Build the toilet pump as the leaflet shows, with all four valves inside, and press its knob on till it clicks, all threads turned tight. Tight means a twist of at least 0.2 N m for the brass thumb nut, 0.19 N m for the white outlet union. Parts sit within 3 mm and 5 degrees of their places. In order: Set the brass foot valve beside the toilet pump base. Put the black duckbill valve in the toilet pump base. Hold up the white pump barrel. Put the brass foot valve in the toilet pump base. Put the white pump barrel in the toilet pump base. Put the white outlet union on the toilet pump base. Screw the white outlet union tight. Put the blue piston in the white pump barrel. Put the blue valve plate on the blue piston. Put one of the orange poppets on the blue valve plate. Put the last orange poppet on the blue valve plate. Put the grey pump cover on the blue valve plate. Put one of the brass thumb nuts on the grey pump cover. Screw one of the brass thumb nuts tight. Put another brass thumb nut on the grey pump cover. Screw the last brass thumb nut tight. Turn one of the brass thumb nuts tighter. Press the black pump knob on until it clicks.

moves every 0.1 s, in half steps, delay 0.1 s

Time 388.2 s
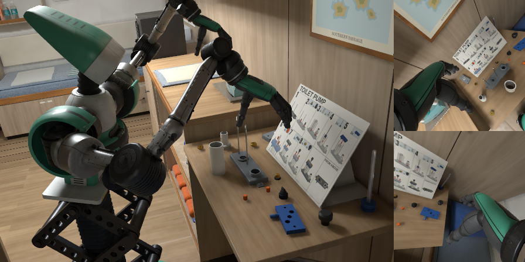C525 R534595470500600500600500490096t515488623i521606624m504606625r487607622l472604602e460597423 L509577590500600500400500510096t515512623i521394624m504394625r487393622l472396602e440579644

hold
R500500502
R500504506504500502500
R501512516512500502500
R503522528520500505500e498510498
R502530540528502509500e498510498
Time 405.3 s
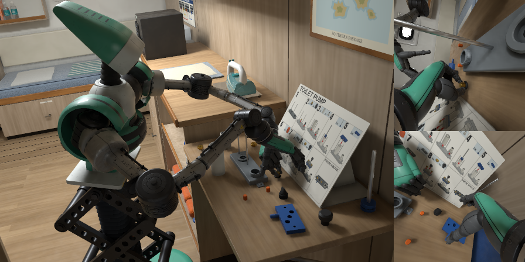C525 R551649498500600500598500521096t515488623i521606624m504606625r487607622l472604602e465624439 L556676537539581457559514580002t515466624i516442626m507456565r491459557l479460552e493617628

L500422502502500502500
L502418504
L502410508500498500500r500499499l500499499e501456514
L501406514500496500500e495452522
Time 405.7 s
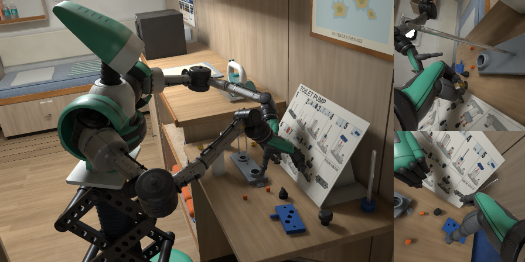C525 R551649498500600500598500521096t515488623i521606624m504606625r487607622l472604602e465624439 L556661537539582458558514580002t515466624i516442625m507455563r490458557l478459552e493610630

L501396522500492500500e489448528
L497394532500486500500e483450537
L490398550500476500500e466450557
L476416563500468500500e449454572
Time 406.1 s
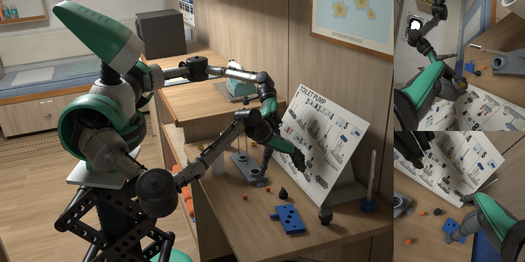C525 R551649498500600500598500521096t515488623i521606624m504606625r487607622l472604602e465624439 L557643541542582460554513583002t515466624i516442625m507455563r490458556l478458551e491602635

L461436567500462500500
L445460564500460500500
L434480555500460500500
L428490545500460500500
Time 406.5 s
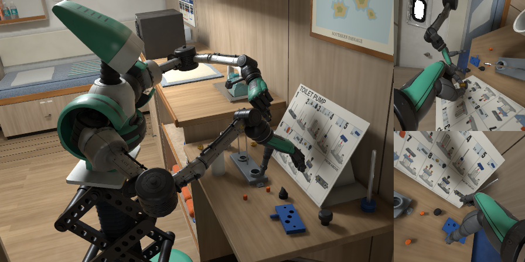C525 R551649498500600500598500521096t515488623i521606624m504606625r487607622l472604602e465623439 L550629554551581472532513594002t515466624i516442625m507455563r490458556l478458551e479594650

L423500535500460502500
L421510527500460502500
L425528519500458502500
L435550513500458500500
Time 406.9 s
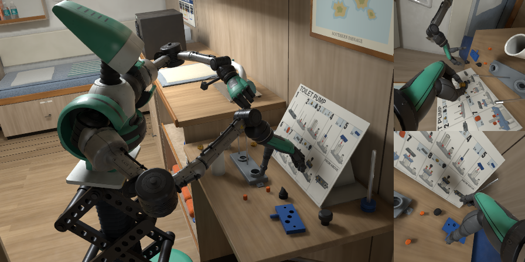C525 R551649498500600500598500521096t515488623i521606624m504606625r487607622l472604602e465623439 L536629563557581486505513599002t515466624i516442625m507455563r490458556l478458551e463593662

L454578510500462500500
L474600507500468500500
L492614506500474500500e516526495
L504616506500482500500e524526489
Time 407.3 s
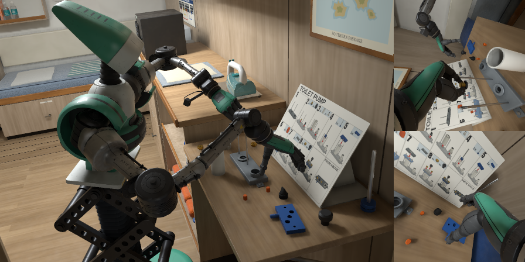C525 R551649498500600500598500521096t515488623i521606624m504606625r487607622l472604602e465623439 L525643566559581501479514597002t515466624i516442625m507455563r490458556l478458551e458597665

L512606506500488500500
L516592509502490500500
L514566507
L510544506500496498500
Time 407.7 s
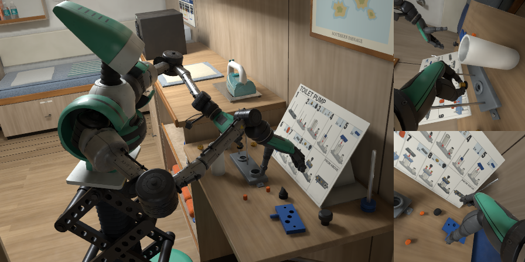C525 R551649498500600500598500521096t515488623i521606624m504606625r487607622l472604602e465624439 L527666567558581508469513594002t515466624i516442625m507455563r490458556l478458551e464604662

L506524504
L502512502
hold
hold
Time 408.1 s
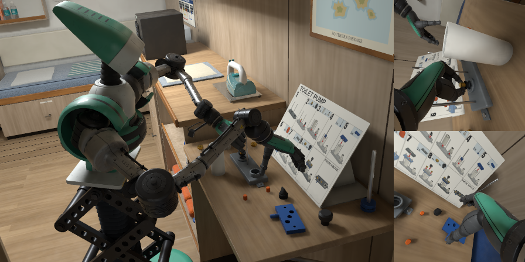C525 R551649498500600500598500521096t515488623i521606624m504606625r487607622l472604602e465624439 L528671568558581508468514594002t515466624i516442625m507455563r490458556l478458551e464606662

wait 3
L500502500500500498500
L498506500500500496500
L496510498498500494500
L496508498
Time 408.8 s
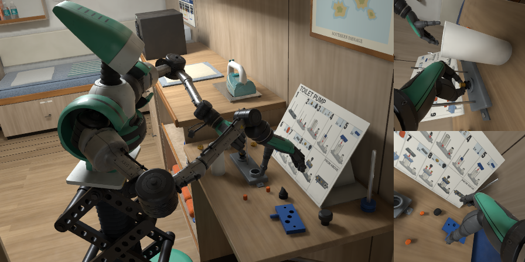C525 R551649498500600500598500521096t515488623i521606624m504606625r487607622l472604602e465624439 L528672568560580508468514594002t515466624i516442625m507455563r490458556l478458551e464607662

L498508500
L500506500
L500506500
L500504500
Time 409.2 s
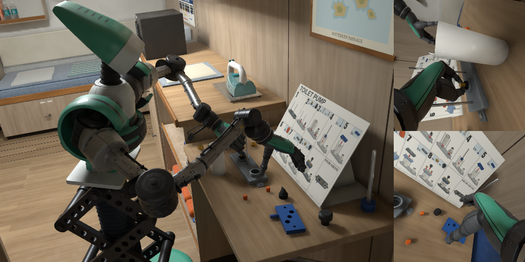C525 R551649498500600500598500521096t515488623i521606624m504606625r487607622l472604602e465624439 L528673568561579507468516594002t515466624i516442625m507455563r490458556l478458551e464608662

L500506500
L500508500
L498510500
Lt504487496r500499500
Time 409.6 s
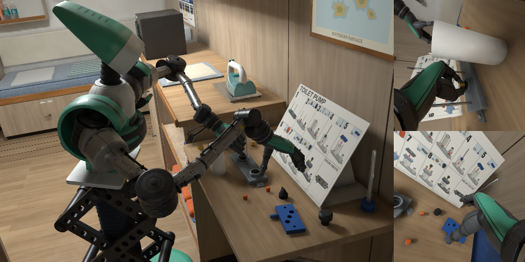C525 R551649498500600500598500521096t515488623i521606624m504606625r487607622l472604602e465624439 L528674568561579507468516594002t514465624i516442625m507455563r490458556l478458551e465608661

L498498500
hold
hold
hold
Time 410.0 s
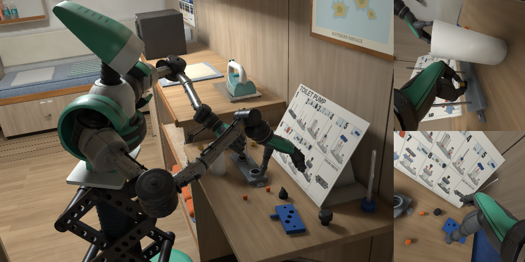C525 R551649498500600500598500521096t515488623i521606624m504606625r487607622l472604602e465624439 L528674568561579507468516594002t514465624i516442625m507455563r490457556l478458551e465608661

hold
hold
L498492500
L498484500
L500482500
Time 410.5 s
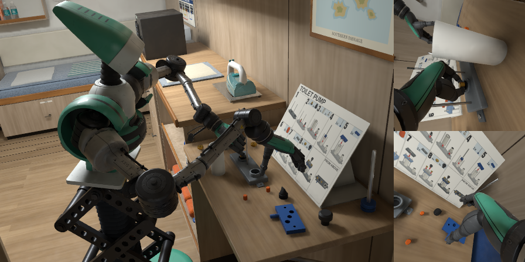C525 R551649498500600500598500521096t515488623i521606624m504606625r487607622l472604602e465624439 L528673568560579507468515594002t515465624i516442625m507455563r490457556l478458551e464608661

L500484500
hold
L500494500
hold
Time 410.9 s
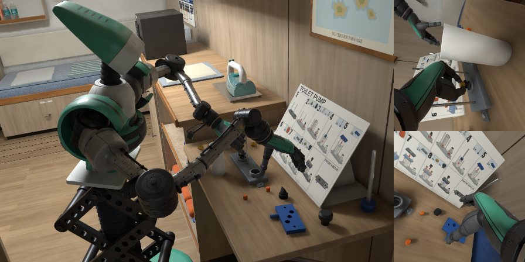C525 R551649498500600500598500521096t515488623i521606624m504606625r487607622l472604602e465624439 L528671568561579507468516594002t516465624i516442625m507455563r490457556l478458551e464607662

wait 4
L500502502
L500506502500500498500
L500510502
L500510500
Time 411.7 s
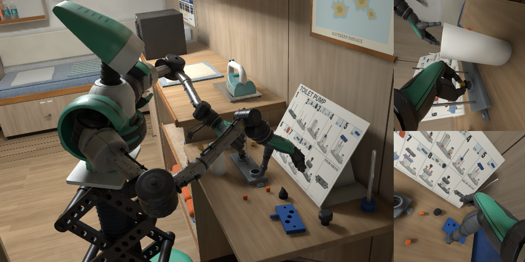C525 R551649498500600500598500521096t515488623i521606624m504606625r487607622l472604602e465624439 L528671568561579507468516594002t516465624i516442625m507455563r490457556l478458551e464607662

L500510500t500487496i502514495
L500510500
L500510500
L500510500
